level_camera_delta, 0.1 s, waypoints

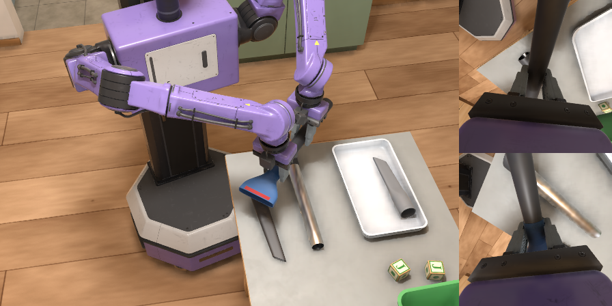R 83 1013 790, 7 99 10, 83 0 -55, 35. L 158 1012 905, -6 99 -9, 84 0 -55, 31. Base. Camera 1111, -2 76 64, 100 3 0

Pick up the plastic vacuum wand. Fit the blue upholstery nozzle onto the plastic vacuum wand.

R494500494502499499490 L495499494498500502469 B500500501
